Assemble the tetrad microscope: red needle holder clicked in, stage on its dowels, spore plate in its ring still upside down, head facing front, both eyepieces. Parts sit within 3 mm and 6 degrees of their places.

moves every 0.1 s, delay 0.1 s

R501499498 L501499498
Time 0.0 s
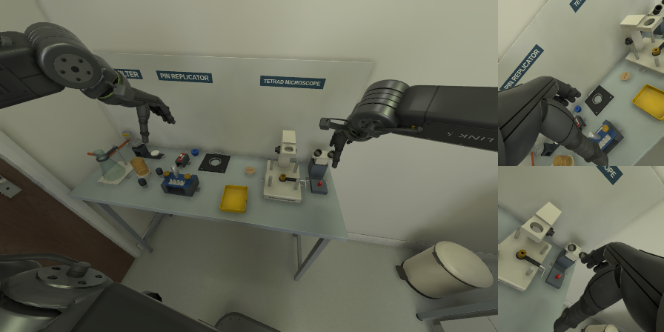C543 R560575343500600500532500595081t513490603i518589604m503590605r489590602l476588586e602521263 L440557347500600500468500405081t513510603i518411604m503411605r489410602l476412586e382524269

Rm500499500
Ri498500500m500484499r500491501l500498501
Ri496500500m500463488r500464495l502480506
Ri496500500m501453468r502447473l505455497
Ri497500500m502465463r502458456l506449473
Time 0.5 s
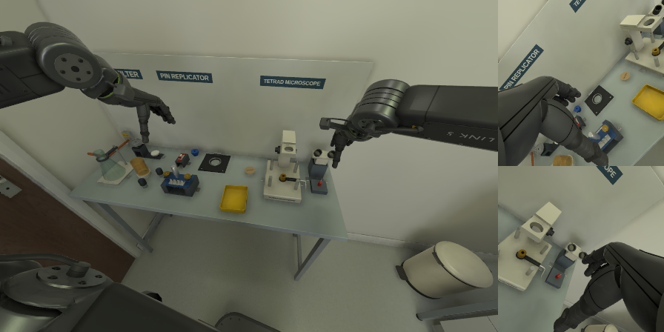C543 R560575343500600500532500595073t513490603i515589604m503561599r489564601l478575591e602521263 L440557347500600500468500405081t513510603i518411604m503411605r489410602l476412586e382524269

Rm501485474r502481463l503469461
Rl502491469
Rm500499495l500500489
Rm500500496r500501496l501500496
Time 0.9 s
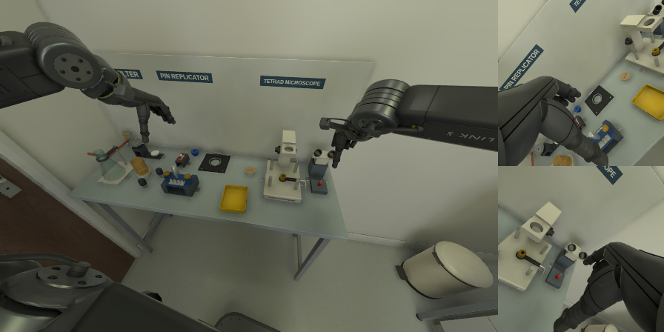C543 R560575343500600500532500595060t513489603i513589604m505536566r491533559l482533553e602521263 L440557347500600500468500405081t513510603i518411604m503411605r489410602l476412586e382524269

Rr500500498 B503504496
Rr500500498 B509513487
Rr500500499l500500499 B518525476
B527536465
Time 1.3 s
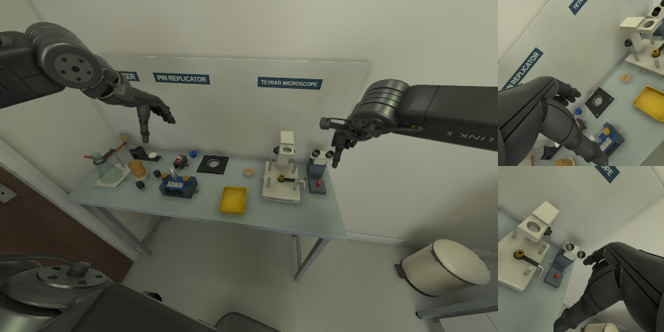C543 R560575344500600500532500595061t513489603i513589604m505536563r492533556l482533551e601521265 L440557347500600500468500405081t513510603i518411604m503411605r489410602l476412586e382524269

L495503505 B533543458
B535546455
B534545456
R502499497 B530539461
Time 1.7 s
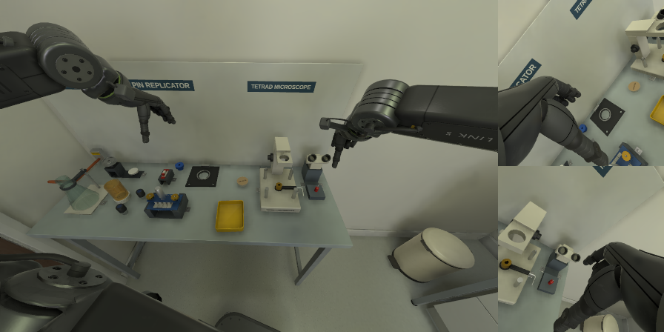C543 R560575343500600499532500595061t513489603i513589604m505536563r492534556l482533550e604521262 L440558347500600500468500405081t513510603i518411604m503411605r489410602l476412586e384524264

B523530470
B514519482
B505507493
hold
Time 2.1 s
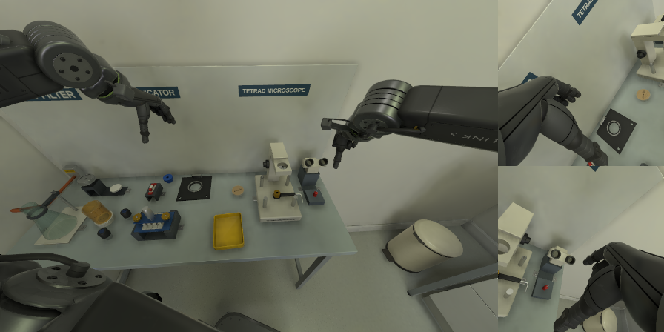C544 R561575342500600499532501595061t513489603i513589604m505536563r492534556l482533550e603521260 L441558346500600500468500405081t513510603i518411604m503411605r489410602l476412586e383523266

hold
hold
hold
hold
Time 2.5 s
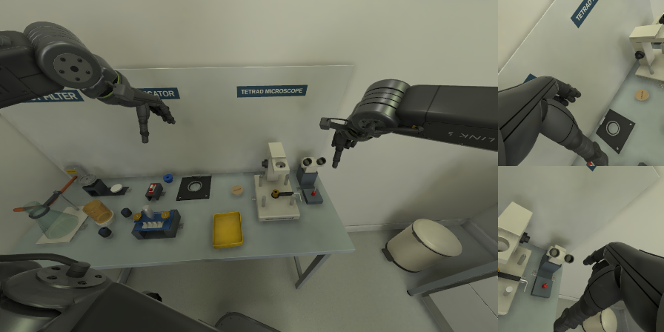C543 R560575343500600500532500595061t513489603i513589604m505536563r492534556l482533550e602521264 L440557347500600500468500405081t513510603i518411604m503411605r489410602l476412586e382524270

hold
hold
hold
hold
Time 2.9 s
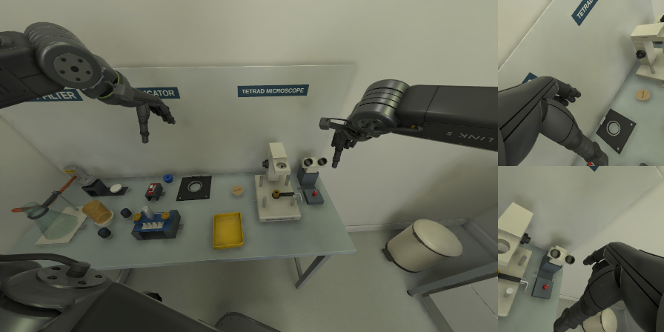C543 R560575343500600500532500595061t513489603i513589604m505536563r492534556l482533550e602521263 L440557347500600500468500405081t513510603i518411604m503411605r489410602l476412586e382524269

hold
hold
hold
R499501497499501503500
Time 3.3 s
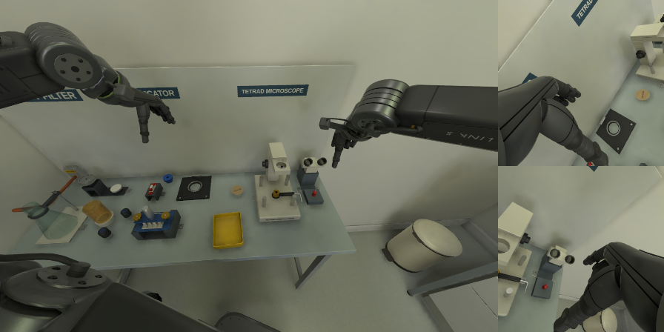C543 R560575343500600500532500595061t513489603i513589604m505536563r492534556l482533550e602521263 L440557347500600500468500405081t513510603i518411604m503411605r489410602l476412586e382524269

R496505495498504508500
R491510492496509516500e502504500
R485514490493515524500e502504500
R478516488490521532500e503505500
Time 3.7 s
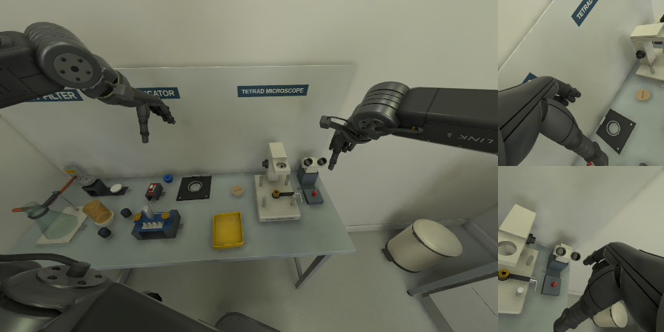C543 R558578342488599497538507592061t513489603i513589604m505536563r492534556l482533550e603522263 L440557347500600500468500405081t513510603i518411604m503411605r489410602l476412586e382524269

R473516487486527540500e505508500
R469514486482534547500e507511500
R468510488477542553500e508513499
R469504493472550557500e509515498
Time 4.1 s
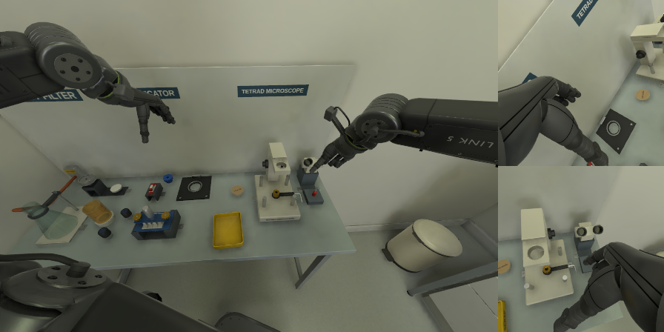C543 R546583337441581493554545571061t513489603i513589604m505536563r492534556l482533550e604524263 L440557347500600500468500405081t513510603i518411604m503411605r489410602l476412586e382524269

R473497500466557560500e510517498
R480492507459562562500e510518498
R491490515452567564500e511519496
R504493522446570566500e511520496
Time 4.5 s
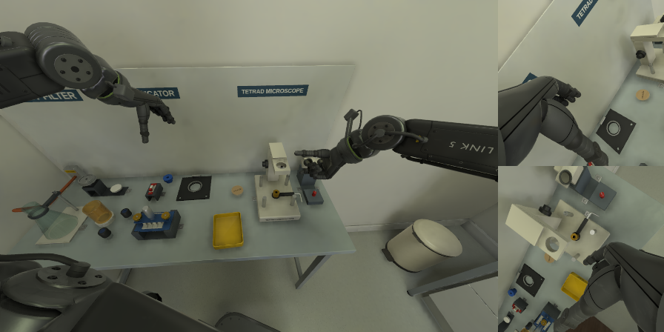C543 R535580339407525528528596507061t513489603i513589604m505536563r492534556l482533550e607529262 L440557347500600500468500405081t513510603i518411604m503411605r489410602l476412586e382524269

R518498528440572567500e511520495
R531506530436573567500e511520494
R542516528433571568500e511521493
R549526523432570568500e511521492
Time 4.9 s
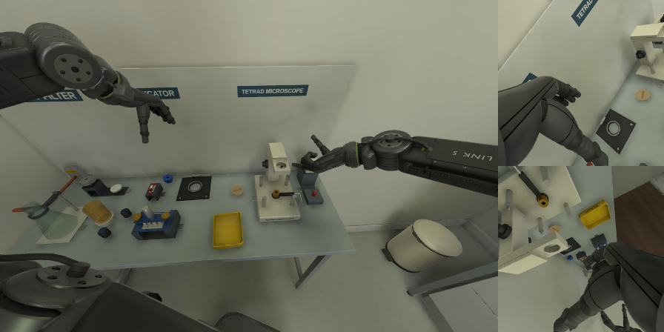C543 R543579351452508587435563458061t513489603i513589604m505536563r492534556l482533550e611535260 L440557347500600500468500405081t513510603i518411604m503411605r489410602l476412586e382524269

R552536516433568568500e510519492
R552543507436565566500e509518492
R549547499440562564500
R545548492444560561500
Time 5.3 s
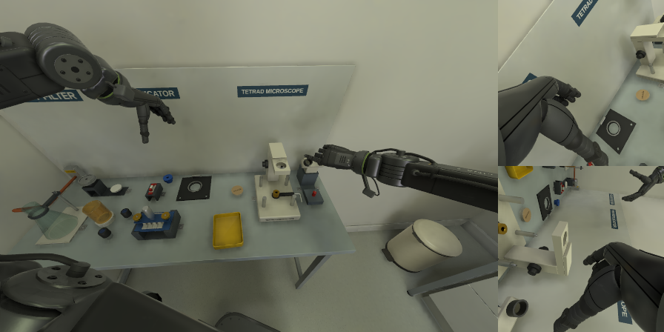C543 R562594356497563578405474518061t513489603i513589604m505536563r492534556l482533550e614542258 L440557347500600500468500405081t513510603i518411604m503411605r489410602l476412586e382524269

R539548486448556556500
R532544483454552551500
R526540481460546544500
R520534481466541537500
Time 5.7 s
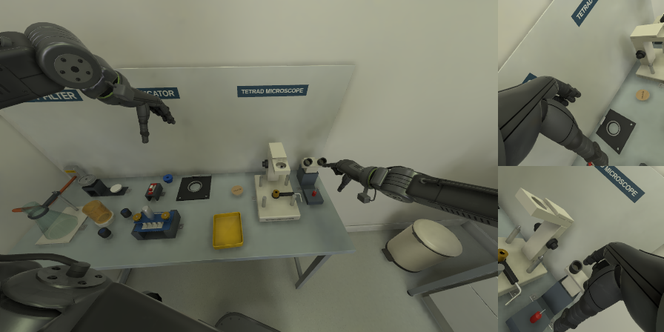C543 R574611351480592533469462587061t513489603i513589604m505536563r492534556l482533550e616546255 L440557347500600500468500405081t513510603i518411604m503411605r489410602l476412586e382524269

R516527482472534530500
R511520485478526523500
R507514489485518516500
R504508493491511509500
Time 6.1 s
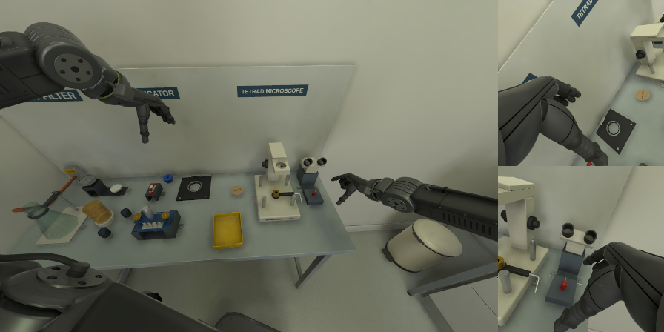C543 R579621345456588515515491598061t513489603i513589604m505536563r492534556l482533550e618550253 L440557347500600500468500405081t513510603i518411604m503411605r489410602l476412586e382524269

R501503496496505504500
R500500498
hold
hold
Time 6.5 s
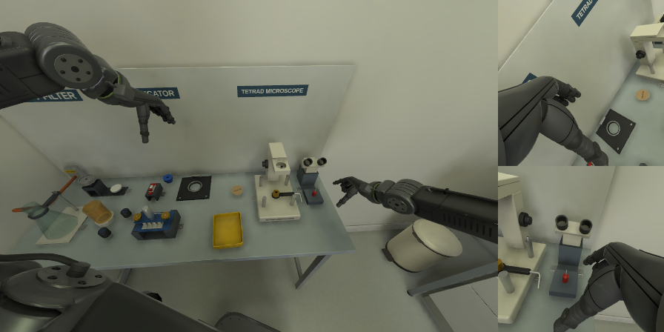C543 R579622344452586513522497597061t513489603i513589604m505536563r492534556l482533550e618551252 L440557347500600500468500405081t513510603i518411604m503411605r489410602l476412586e382524269

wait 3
R500499498
hold
hold
R499499498
hold
hold
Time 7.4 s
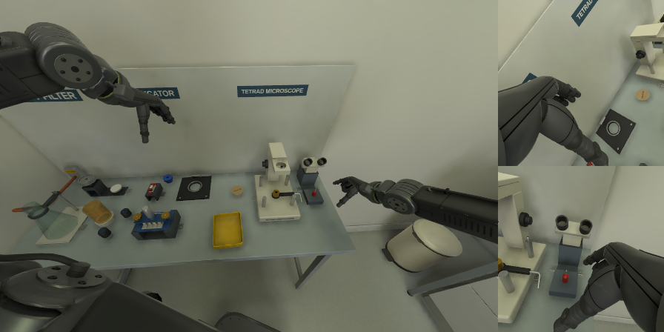C543 R579622343452587514522497597061t513489603i513589604m505536563r492534556l482533550e618551252 L440557347500600500468500405081t513510603i518411604m503411605r489410602l476412586e382524269

R500502502t500504501i500496501
R499506506t500510501i500491501
R499513514499500500500t500511501i500487501e492514516
R498519521t500513500i500487500e489524519
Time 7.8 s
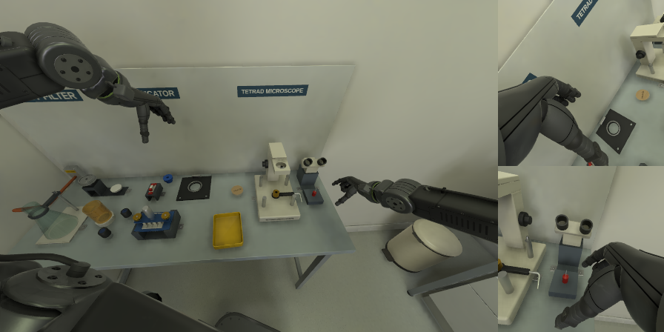C543 R579623345452587513522497597050t513496605i513581605m505536563r492534556l482533550e618551253 L440557347500600500468500405081t513510603i518411604m503411605r489410602l476412586e382524269

R498526529499499499500t500512500i500487500e483531526
R498530534t500512500i500487500
R498529534501500500500i500493500
R499527529t501513499i501488499m500500499r500500499l500500499
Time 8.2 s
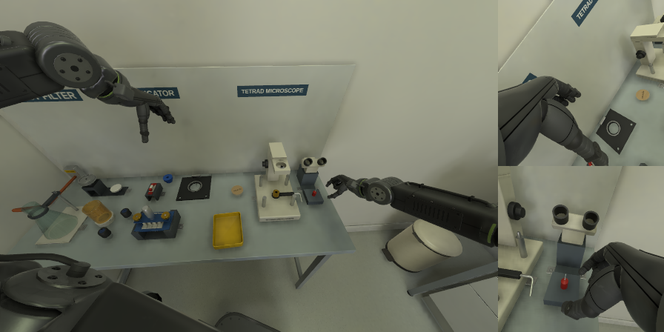C543 R578632355452587511521499598027t513511605i513565605m505536563r492534556l482533550e613560261 L440557347500600500468500405081t513510603i518411604m503411605r489410602l476412586e382524269

R500520521t500499500i500498500m501500500r500501500l500501500
R500513513502501500500t500502500i500499500
R500507506t500510498i500489498m500500499r500500499l501500500
R500502502t502529491i503473490m500500498r500500497l500500498
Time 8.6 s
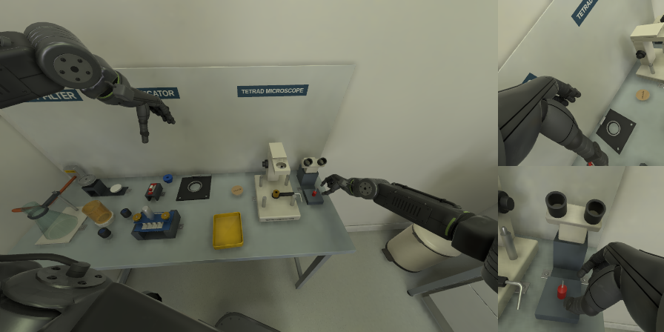C543 R578639363452587513521498598020t513516604i513560605m506536562r492534555l482533550e606571266 L440557347500600500468500405081t513510603i518411604m503411605r489410602l476412586e382524269

Rt500502500i500499500m499500500r500499500l500499500
Rt499490502i499513503m500500501r500500501l500500501
hold
hold
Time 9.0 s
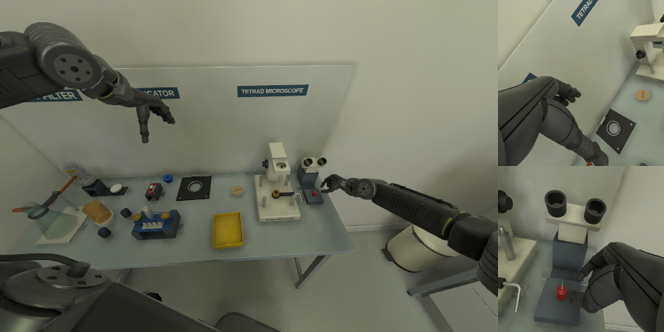C543 R578639363452587513522497598012t513522604i513556605m505536562r492534555l482533550e606572267 L440557347500600500468500405081t513510603i518411604m503411605r489410602l476412586e382524269

R500500499
R498502499
R496506500
R494511501500501500500
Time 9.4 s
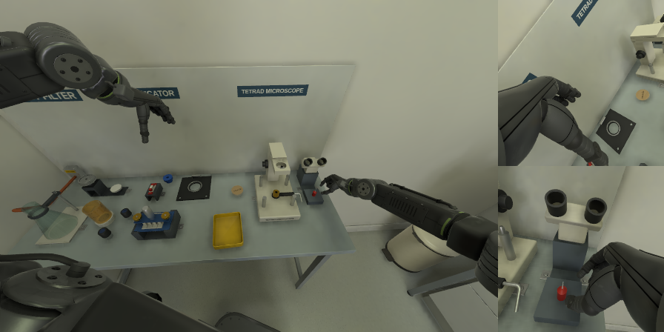C543 R578640363452587513522497598018t512518604i513560605m505536562r492534555l482533550e605572267 L440557347500600500468500405081t513510603i518411604m503411605r489410602l476412586e382524269

R492515502
R490517502
R491516502
R491513501
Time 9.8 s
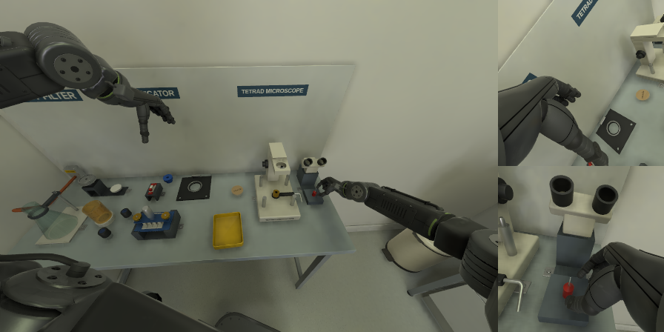C543 R575645364452587514523497597018t512518604i513560605m505536562r492534555l482533550e603575269 L440557347500600500468500405081t513510603i518411604m503411605r489410602l476412586e382524269

R494510500
hold
R499502499
hold
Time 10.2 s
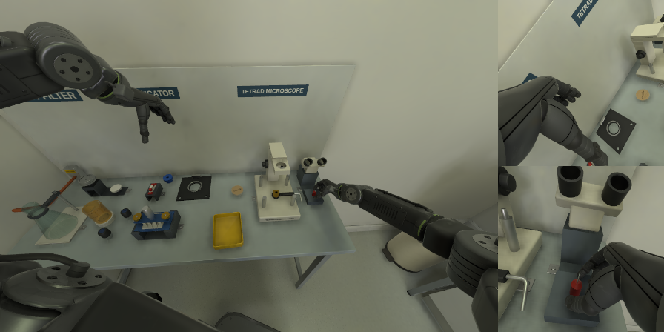C543 R573649365452587514523497597018t512518604i513560605m505536562r492534555l482533550e600578270 L440557347500600500468500405081t513510603i518411604m503411605r489410602l476412586e382524269

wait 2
Rt500504500i500496500
hold
Rt500504500i500495500
Rt500504500i500495500
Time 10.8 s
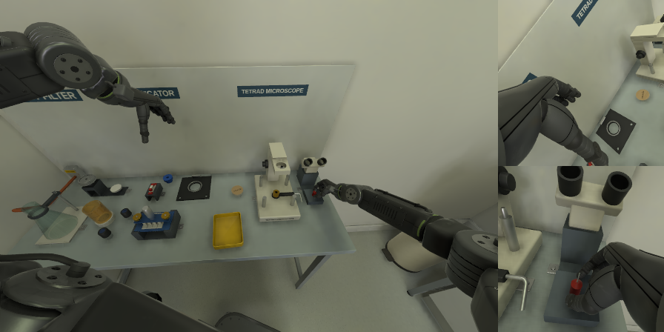C543 R573649365452587514523497597014t512520604i513558605m505536562r492534555l482533550e600578270 L440557347500600500468500405081t513510603i518411604m503411605r489410602l476412586e382524269

Ri500495500
Rt500503500i500495500
Rt500503500i500495500
Rt500503500i500495500
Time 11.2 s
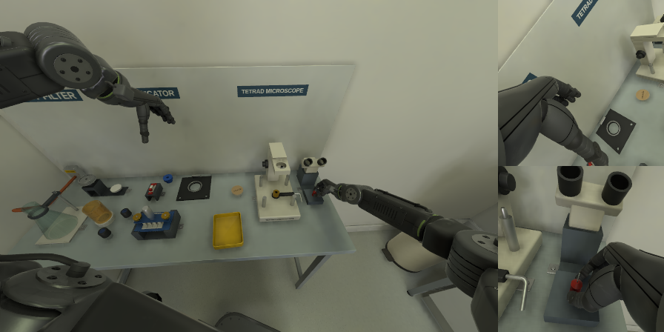C543 R573649365452587514523497597008t513524604i513552605m505536562r492534555l482533550e600578270 L440557347500600500468500405081t513510603i518411604m503411605r489410602l476412586e382524269

Rt500501500i500498500
Rt501511497i502489496m500500499r500500499l500500499
Rt502522492i504479490m500500497r500500497l500500498
Rt503528487i505474485l501500498
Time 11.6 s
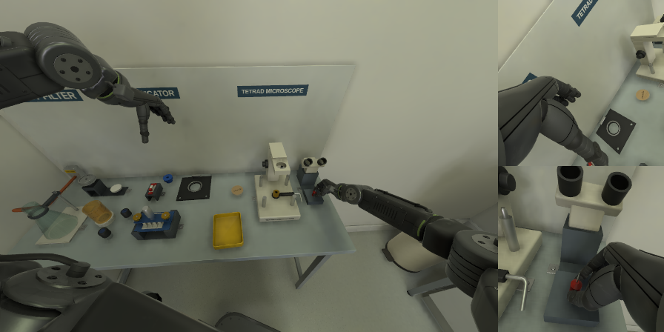C543 R573649365452587514523497597005t513525604i513549606m505536562r492534555l482533550e600578270 L440557347500600500468500405081t513510603i518411604m503411605r489410602l476412586e382524269

Ri505475486m500500497l501500498
Rt504529487i505474486m500500497r500500498l501500498
Rt504528488r500500498
Rm500500497r500500498l500500498
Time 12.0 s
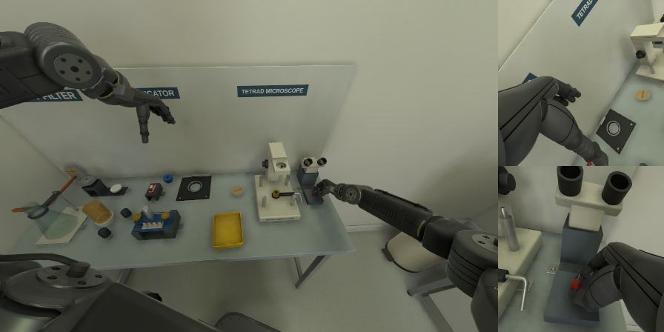C543 R573649365452587514523497597003t512526604i514548605m505537558r492534552l482533547e600578270 L440557347500600500468500405081t513510603i518411604m503411605r489410602l476412586e382524269

hold
Rm500500498r500500498l500500498
R500496499m500500498r500500498
R500490499
R498479498500499500500m500501498r500501499l500501499
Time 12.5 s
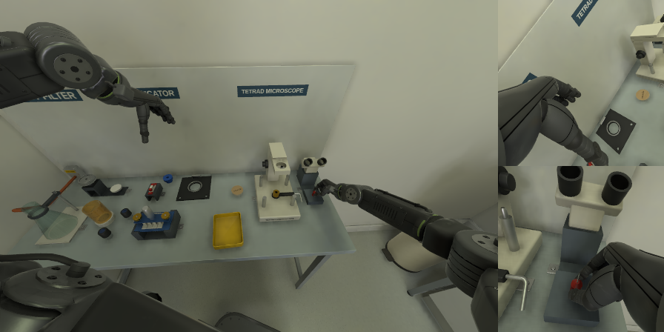C543 R573649365452587514523497597003t512527604i513549605m506537555r492534549l482533545e600578270 L440557347500600500468500405081t513510603i518411604m503411605r489410602l476412586e382524269

R495466498500498500500e509471501
R481460497499494500500
R463462496499488500500
R447471495498483500500r500501499l500501499
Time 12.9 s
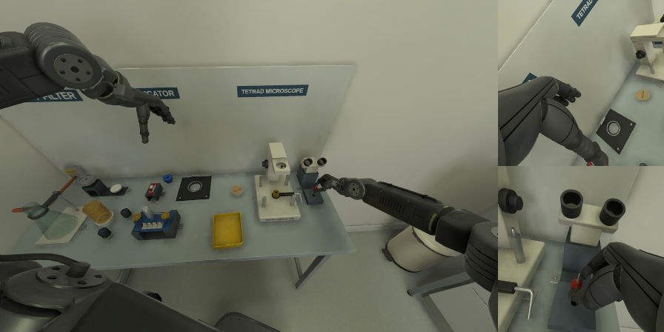C543 R571639365452587512520497598004t512527604i513549605m506538553r492534548l482534544e602570271 L440557347500600500468500405081t513510603i518411604m503411605r489410602l476412586e382524269

R437479496498480500500
R436488496499480500500
R441494497500481500500e477508516
R447499497500482501500e475512516
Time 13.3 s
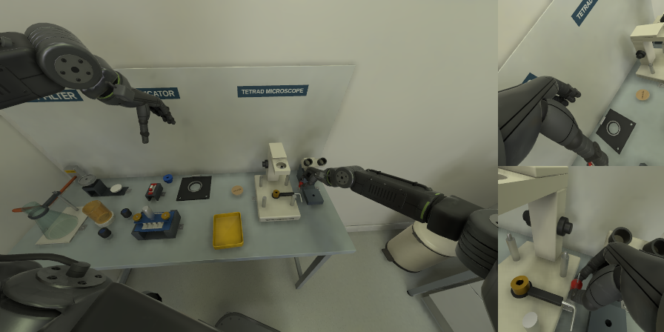C543 R551631364451587500499499600004t512527604i513549605m506538553r492535547l482535543e599568275 L440558347500600500468500405081t513510603i518411604m503411605r489410602l476412586e382524269

R452502498500482501500
R460505498501484501500
R471506498501488501500
R483505498501492501500t505528487r499501499
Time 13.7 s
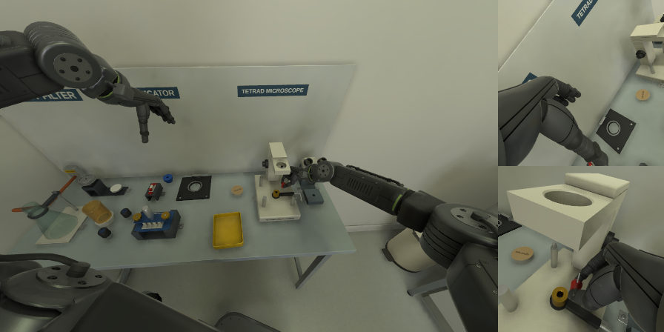C543 R534632363452587489477499597004t512527604i513549605m506538553r492535547l482535543e590572280 L440557347500600500468500405081t513510603i518411604m503411605r489410602l476412586e382524269

hold
hold
R500499499
hold
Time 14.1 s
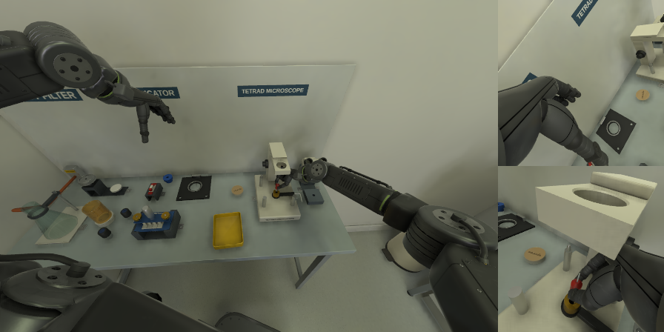C543 R529633363452587486470498595004t513527604i513549605m506538553r491536547l482535543e587575281 L440557347500600500468500405081t513510603i518411604m503411605r489410602l476412586e382524269

hold
R501500498
R502501498
R502503497501500499500
R501504498
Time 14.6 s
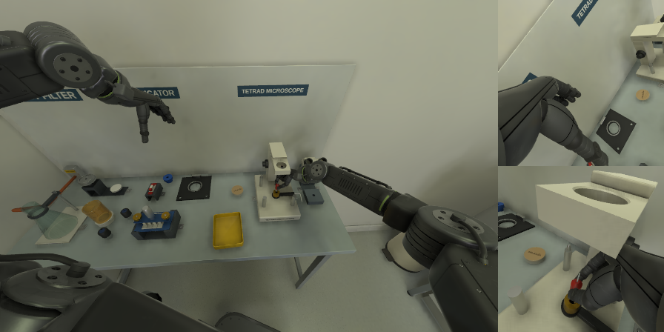C543 R529633363452587487470498595004t513527604i513549605m506538553r491536547l482535543e587575281 L440557347500600500468500405081t513510603i518411604m503411605r489410602l476412586e382524269

R501505498
R500505498
R501505498
R500505498
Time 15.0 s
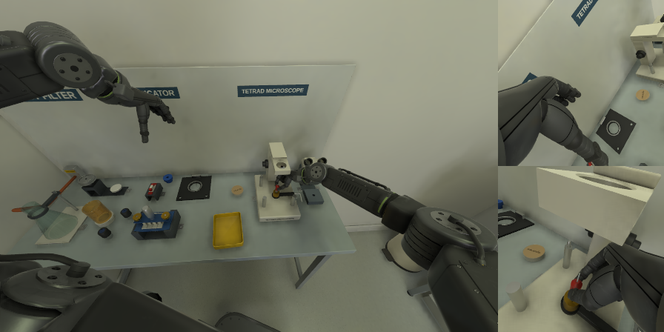C543 R529635363453587487470498595004t513527604i513549605m506538553r491536547l482535543e586576281 L440557347500600500468500405081t513510603i518411604m503411605r489410602l476412586e382524269

R501504499
R500504499
R501504498
hold
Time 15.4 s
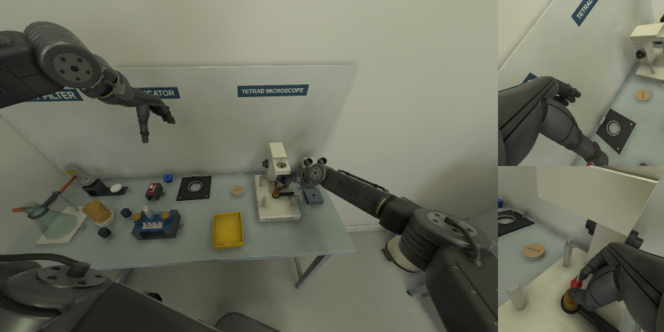C543 R529637363452587487470498595004t514527604i513549605m506538553r491536547l482535543e586578281 L440557347500600500468500405081t513510603i518411604m503411605r489410602l476412586e382524269

R501503498
hold
hold
R501504498
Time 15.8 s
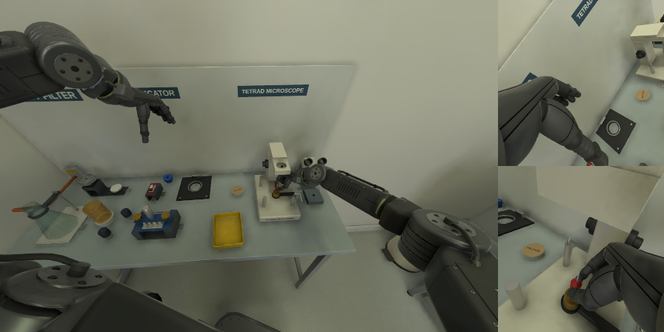C543 R529637363452587488470497595004t514527604i513549605m506538553r491536547l482535543e586578281 L440557347500600500468500405081t513510603i518411604m503411605r489410602l476412586e383524269

R501505498
R500507498
R500507498
hold
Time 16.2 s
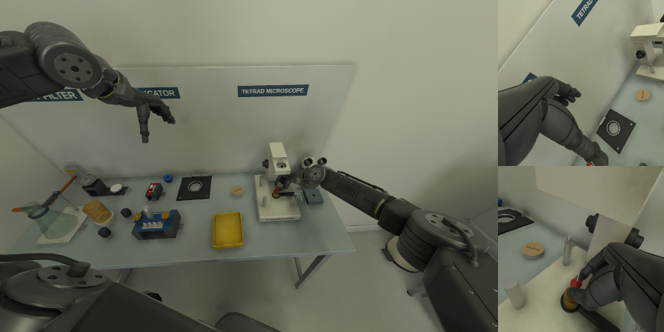C543 R529638363453587488470497595004t515527604i513549605m506538553r491536547l482535543e585578281 L440557347500600500468500405081t513510603i518411604m503411605r489410602l476412586e383524269

hold
R501503497t501527488
hold
R501505497
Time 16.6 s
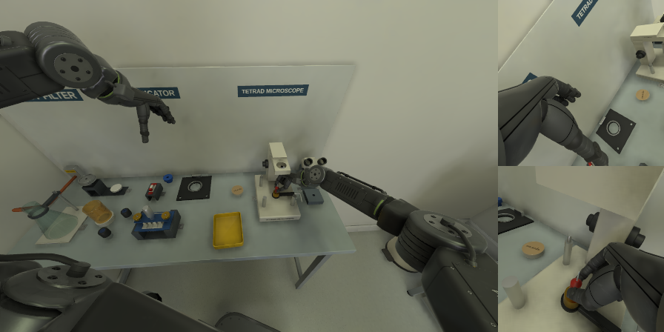C543 R529639363452587488470497595004t515527604i513549605m506538553r491536547l482535543e585579281 L440557347500600500468500405081t513510603i518411604m503411605r489410602l476412586e383524269

R501506497
R501508497
R500509497
R500511498
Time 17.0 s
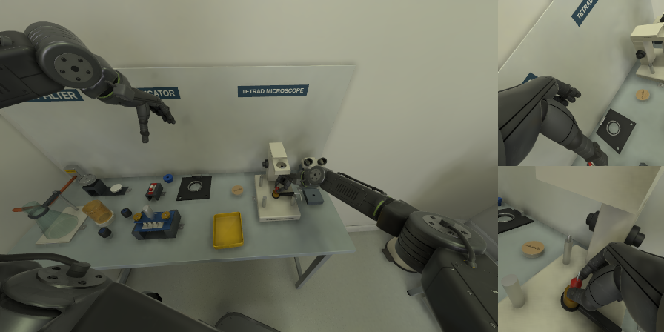C543 R530639363452587488470497595004t515527604i513549605m506538553r491536547l482535543e585579281 L440557347500600500468500405081t513510603i518411604m503411605r489410602l476412586e383524269

R500512498
hold
hold
R501510497
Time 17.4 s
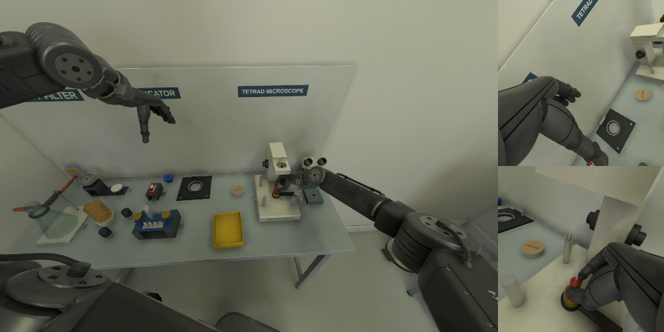C543 R530640364452587488470497595003t516527604i513549605m506538553r491536547l482535543e584581282 L440557347500600500468500405081t513510603i518411604m503411605r489410602l476412586e383524270

hold
hold
R500502497
R500499497t500521492i504479490
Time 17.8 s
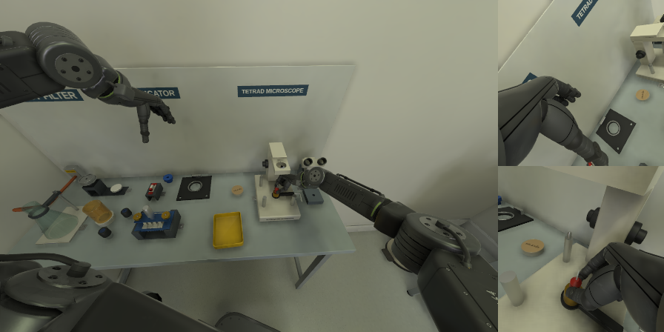C543 R530641364452587488470497595003t516527604i513549605m506538553r491536547l482535543e584581281 L440557347500600500468500405081t513510603i518411604m503411605r489410602l476412586e383524270

R500499497t500507498i501492498
Rt500499500i500501500
Rt500499500
Rt500498500i500501500
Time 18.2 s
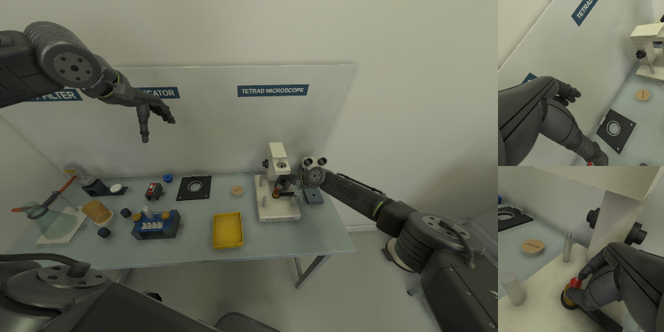C543 R530640363453587487470498595006t516526604i513551606m506538553r491536547l482535543e585580280 L440557347500600500468500405081t513510603i518411604m503411605r489410602l476412586e382524269

Rt500498500i500501500
Rt500495500i500505499m500500501r500499501l500500501
Rt498497500i499506499m500500502r500497503l500500502
Rt497498500m500499506r500500504l501498504
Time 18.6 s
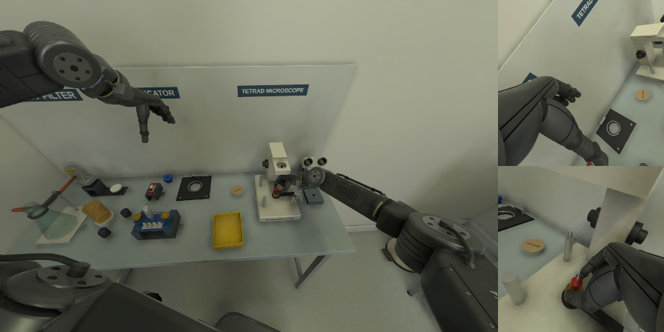C543 R529640362453587487470498595011t516522604i513554605m506538553r491535547l481535543e585580280 L440557347500600500468500405081t513510603i518411604m503411605r489410602l476412586e382524269

Ri500502500m500500505r500499503l501497504
Rr500500505l501499504
Rm500501503l500500503
Rr500500503
